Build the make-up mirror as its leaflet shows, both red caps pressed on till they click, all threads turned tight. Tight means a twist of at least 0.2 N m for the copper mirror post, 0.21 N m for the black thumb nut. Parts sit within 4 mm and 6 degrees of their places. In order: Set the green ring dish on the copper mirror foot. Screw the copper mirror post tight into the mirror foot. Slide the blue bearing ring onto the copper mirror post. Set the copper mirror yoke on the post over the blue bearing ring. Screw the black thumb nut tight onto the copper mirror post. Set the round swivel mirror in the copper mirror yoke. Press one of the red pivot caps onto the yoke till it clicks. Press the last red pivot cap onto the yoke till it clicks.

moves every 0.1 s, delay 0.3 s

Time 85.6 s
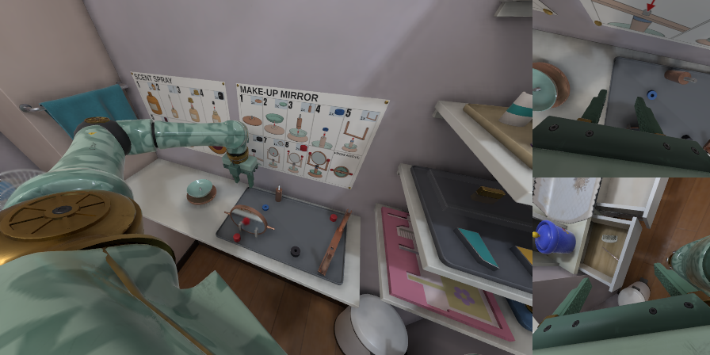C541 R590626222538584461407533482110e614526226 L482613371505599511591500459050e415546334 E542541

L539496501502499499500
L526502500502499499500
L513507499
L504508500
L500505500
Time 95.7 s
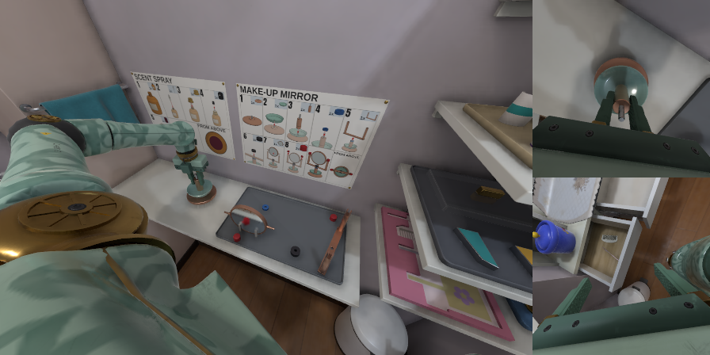C541 R590626222538584461407533482110e614526226 L431622381500600500594500467025e399539321 E542541

L500501500501551501500
L500501500501551501500
L500501500501551501500
L500501500501550501500
L500501500501550501500
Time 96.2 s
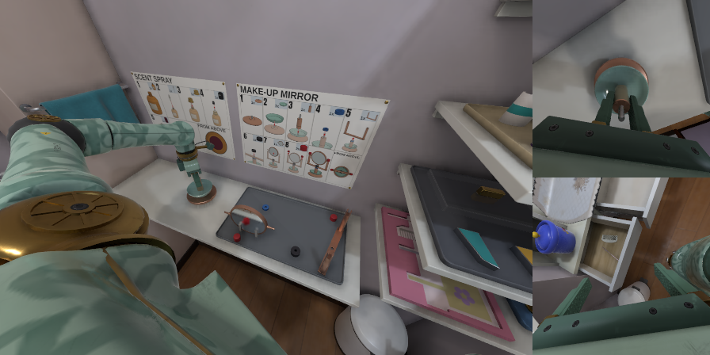C541 R590626222538584461407533482110e614526226 L431622381500600500536500407025e399539322 E542541

L500501500501551501500
L500501499501551501500
L500501499501551500500
L500501499501551500500
L500501499501551500500
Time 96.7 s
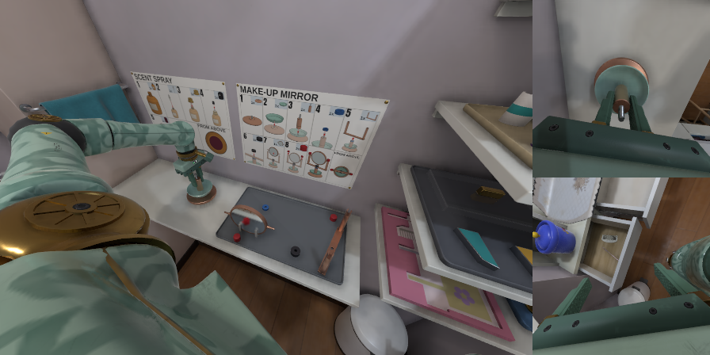C541 R590626222538584461407533482110e614526226 L431622381500600500445500416025e400539322 E542541

L500501499501551500500
L500501499501550500500
L500501499501550501500
L500501499501551501500
L499501499500540500500
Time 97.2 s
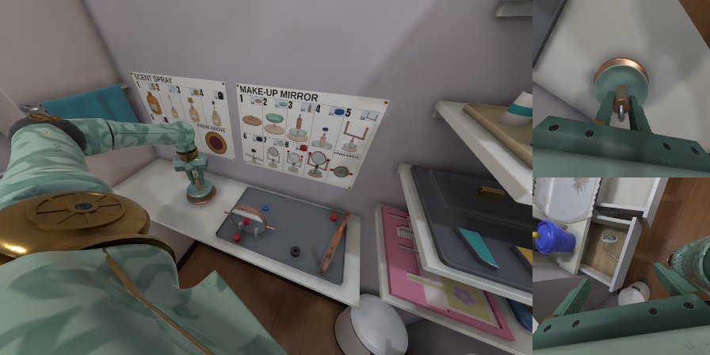C541 R590626222538584461407533482110e614526225 L431622381500600500400500496025e400539322 E542541

L499501499500520500500
L499501499500493500511
L499500499500467500500
L500500499500452500500
L500499499500448500500
